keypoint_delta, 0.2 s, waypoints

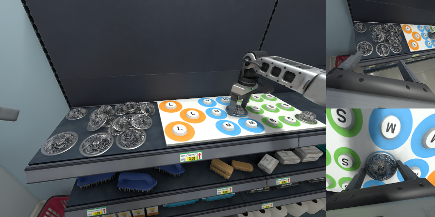R 327 325 498, 1 100 2, -84 2 -55, 87. L -308 132 192, 23 70 67, 97 -9 -23, 103. Base. Head -10 33. Camera 1370, 0 54 84, 100 0 0

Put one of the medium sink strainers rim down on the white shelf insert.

R500501500493500496507499505 L500500500
